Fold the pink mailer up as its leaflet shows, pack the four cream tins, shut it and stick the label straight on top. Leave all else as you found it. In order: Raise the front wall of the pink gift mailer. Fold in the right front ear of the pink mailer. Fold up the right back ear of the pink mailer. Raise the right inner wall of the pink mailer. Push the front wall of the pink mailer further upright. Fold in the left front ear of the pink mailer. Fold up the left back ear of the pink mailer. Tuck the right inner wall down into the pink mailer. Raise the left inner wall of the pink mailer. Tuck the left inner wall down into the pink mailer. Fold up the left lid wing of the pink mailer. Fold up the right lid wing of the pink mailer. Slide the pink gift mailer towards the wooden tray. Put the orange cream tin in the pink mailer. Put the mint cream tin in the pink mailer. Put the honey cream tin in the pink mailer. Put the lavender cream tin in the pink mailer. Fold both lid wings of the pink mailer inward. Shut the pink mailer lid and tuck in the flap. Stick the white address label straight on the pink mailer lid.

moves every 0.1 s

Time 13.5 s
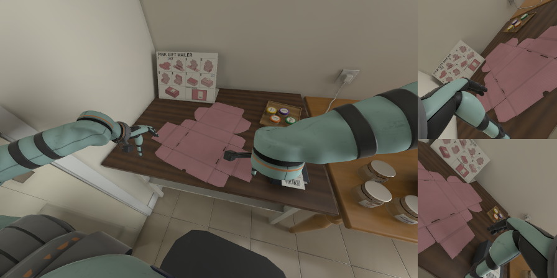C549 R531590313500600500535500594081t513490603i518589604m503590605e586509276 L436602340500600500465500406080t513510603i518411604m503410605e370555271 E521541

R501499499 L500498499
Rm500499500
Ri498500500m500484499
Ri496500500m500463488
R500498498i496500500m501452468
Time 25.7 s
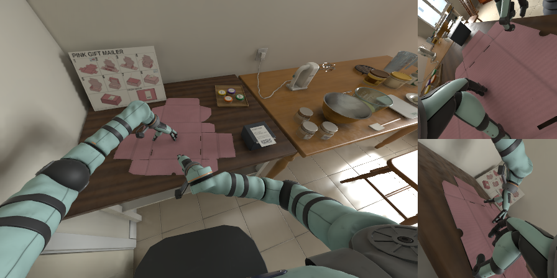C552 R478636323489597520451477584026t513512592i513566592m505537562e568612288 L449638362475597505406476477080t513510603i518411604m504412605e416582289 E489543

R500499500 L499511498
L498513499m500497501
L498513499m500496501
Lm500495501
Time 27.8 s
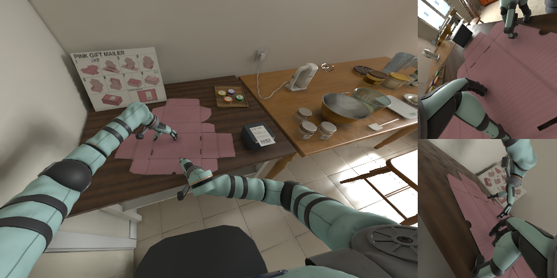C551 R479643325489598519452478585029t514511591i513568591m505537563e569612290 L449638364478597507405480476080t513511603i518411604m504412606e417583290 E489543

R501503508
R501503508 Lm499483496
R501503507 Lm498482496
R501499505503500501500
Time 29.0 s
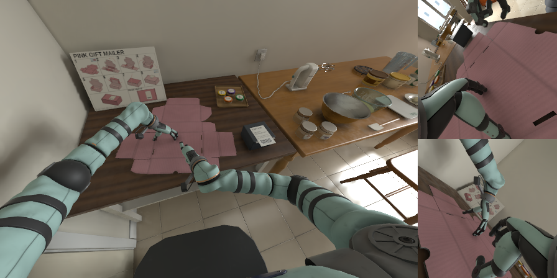C551 R479626336475586544458450575029t513511591i513568591m505537563e574608293 L449638364478597507405480476080t513511603i518411604m503406604e417583289 E489543

R500492529496500498500e496484520 Lm501491499
R499498530492500496500e494482522
R499502531491500495500e492482521 Lm501492499
R499507529491497495500 Lm501493500
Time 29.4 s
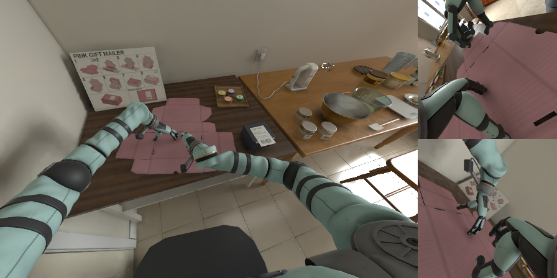C551 R478627348481592534454461580029t513511591i513568591m505537563e572601301 L449638364478597507405480476080t513510603i518411604m503407604e417583289 E489543

R498510526491492495500 Lm501493500
R498510522493490495500 Lm501494500
R498510517495490496500 Lm501494500
R499503505497492499500 Lm501495500
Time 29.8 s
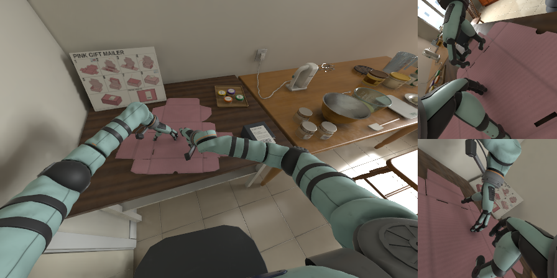C551 R477631356483596522441472576029t513511591i513568591m505537563e570592309 L449638364478597507405480476080t513510603i518411604m503407605e417583289 E489543

R500491489500494501500
R501483476501496501500 Lm501496501
R501482468500497500500e509500498
R507484467 Lm501497501
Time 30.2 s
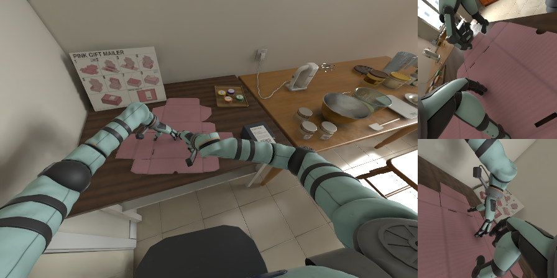C551 R478624345481596522437471572029t513511591i513568591m505537563e574592309 L450638364478597507405480476080t513510603i518411604m503408605e416583289 E489543

R519485470499502500500
R528488477500503500500 Lm502497501
R532494484 Lm502498501
R533498489499501500500
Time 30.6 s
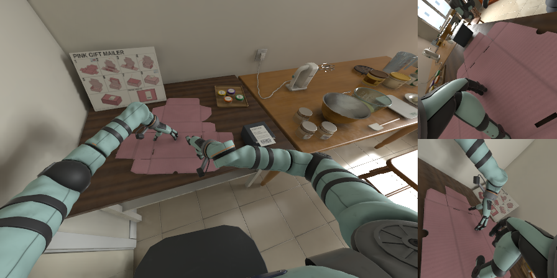C551 R490620335481596523439470574029t513511591i513568591m505537563e585593304 L450638364478597507405480476080t513510603i518411604m503408605e417583289 E489543

R534499492e533489490 Lm502499502
R535499495499500499500
R537499497
R529500499499500499500 Lm502499502
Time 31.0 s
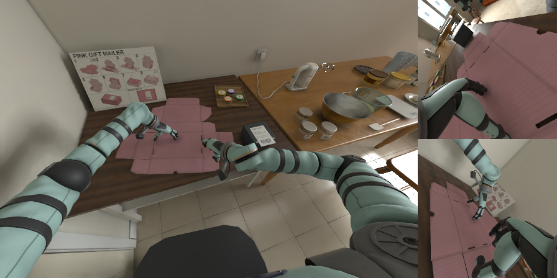C551 R505620333482596522439471574029t513511591i513568591m505537563e600587299 L450638364478597507405480476080t513511603i518411604m503409605e416583289 E489543

R513500500 L498511498
hold
Lm502499501
hold
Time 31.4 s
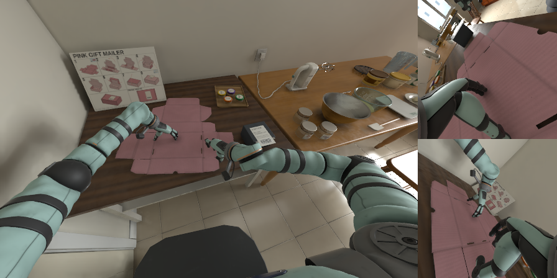C551 R507620333482596521439472574029t513511591i513568591m505537563e603585297 L450638364478597507405480476080t513511603i518411604m503410605e417583289 E489543

Lm502499501
hold
R499500500
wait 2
R499500501
hold
R497500500499501500500
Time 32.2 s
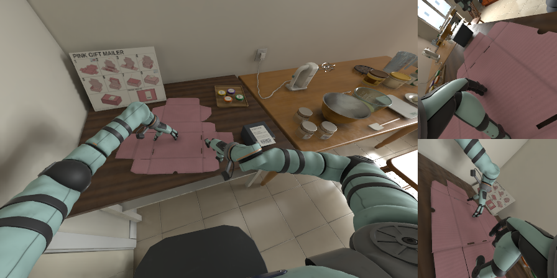C551 R507620333482596521439472574029t513511591i513568591m505537563e603585297 L450638364478597507405480476080t513511603i518411604m503410605e417583289 E489543

R488502496498504499500 Lm503500501
R478505493498508498500
R474507492498509498500
R474508491498508498500
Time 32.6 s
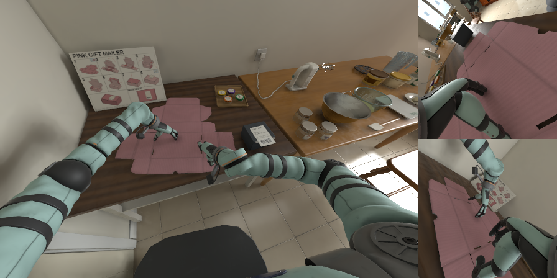C551 R498623330487597520447476581029t513511591i513568591m505537563e592594298 L450638364478597507405480476080t513511603i518411604m504410604e417583289 E489543

R476509491499506499500 Lm502500502
R478510492499504499500e474514500 Lm502500503
R480512493
R481514494
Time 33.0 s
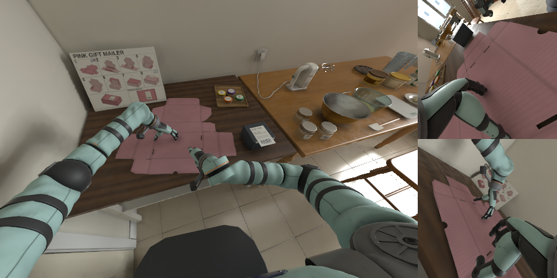C551 R489628326489598519451478584029t513511591i513568591m505537563e580601298 L450638364478597507405480476080t513511603i518411604m503410605e417583289 E489543

R483518494
R484519495
R485521495
R488521496
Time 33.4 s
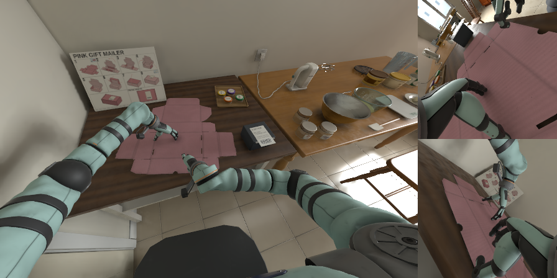C551 R482637324489598519451478584029t513511591i513568591m505537563e573606296 L450638364478597507405480476080t513511603i518411604m503410605e417583289 E489543

R493513498 Lm502501502
R498504500
hold
hold
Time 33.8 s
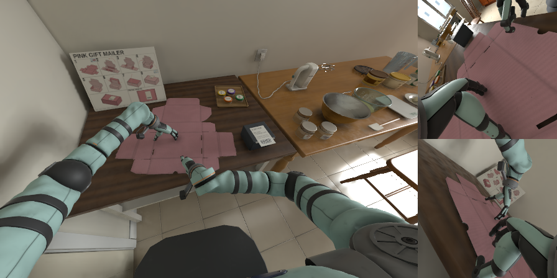C551 R481640324489597519451478584029t513511591i513568591m505537563e572607295 L450638364478597507405480476080t513511603i518411604m503410605e417583289 E489543

R500505501e501498502
R499511501e501499502
R499511502
R500507503
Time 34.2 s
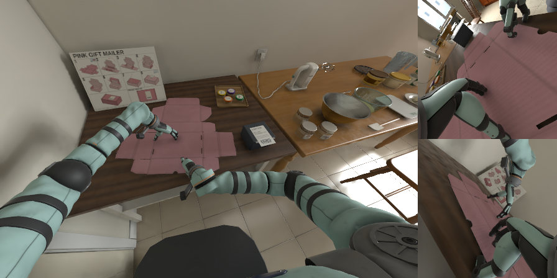C551 R481643324489597519451478584029t513511590i513568591m505537563e572606295 L450638364478597507405480476080t513511603i518411604m503410605e417583289 E489543

R500503503
R500503506
R500503508 Lm503502502
R500503508
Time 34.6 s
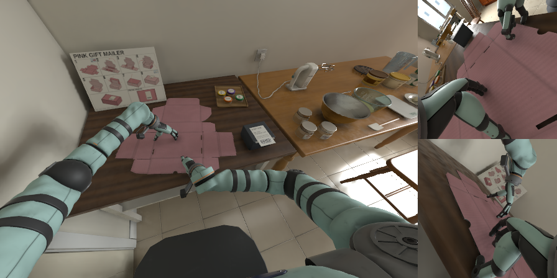C551 R481643326489598519451478584029t513511590i513568591m505537563e572606297 L450638364478597507405480476080t513511603i518411604m503410605e417583290 E489543

R500503507
R500503505
Rt499500500 Lm504502502
hold
Rt498500500
hold
R500502503501500501500t498501500
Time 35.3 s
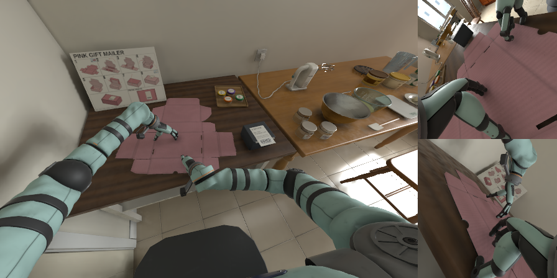C551 R480643327489598519451478584030t514510591i513568591m505537563e572606297 L450638364478597507405480476080t513511603i518411604m503410605e417583290 E489543

R501496503504500503500
R501488503508500504500
R501480505510500506500t497502499
R501477507512500507500e508496501
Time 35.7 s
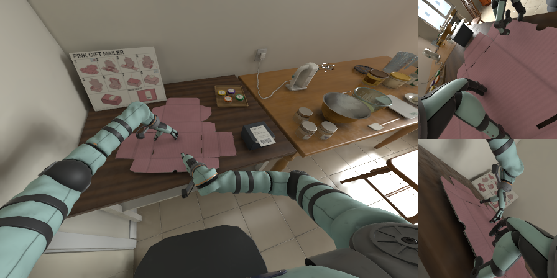C551 R481637328482594529453466581032t515508592i513568591m505537563e574606295 L450638364478597507405480476080t513511603i518411604m503410605e417583290 E489543

R500476511513500507500
R500476516512500506500t496504498
R500478523509500505500t496505498
R499482528505500503500t496506498 Lm505503502
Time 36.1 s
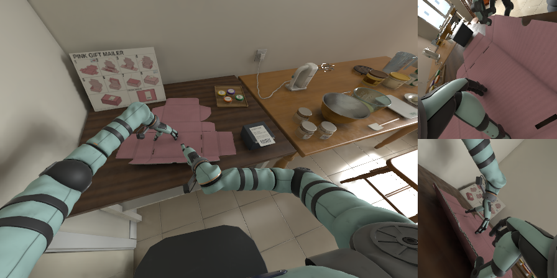C551 R480627335475587542456451575030t514509591i513568591m505537563e576604298 L450638364478597507405480475080t513511603i518411604m502410605e417583290 E489543

R498490533500500500500e498483519
R498498534495500497500
R498500533492500495500
R498503531491499494500 Lm505503502
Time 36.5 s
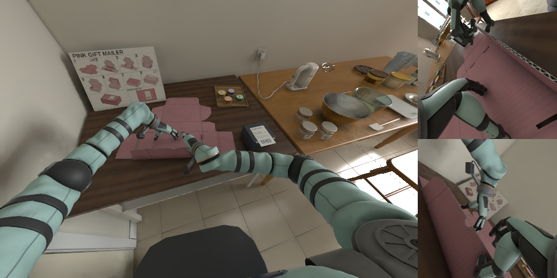C551 R480627347479592535454460579027t512513590i513568591m505537563e574597305 L450638364478597507405480476080t513511603i518411604m503410605e417583289 E489543

R497507528492495494500t498500500
R497510526493491495500e496473520
R498510521494489496500t499499500e498475517
R498506514496490497500e499482511
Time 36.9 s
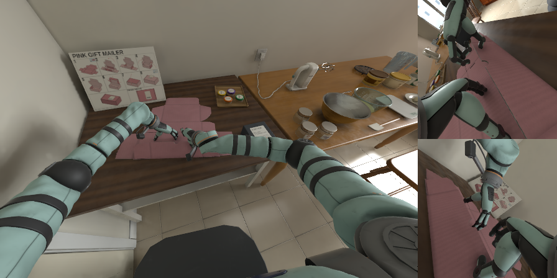C551 R479631356482596523442471576028t511512590i513568591m505537563e572587312 L450638364478597507405480476080t513511603i518411604m503410605e417583289 E489543

R499496499499493499500t500499500e504490505
R500487484500495501500
R500483473500496501500t500499500
R503482467
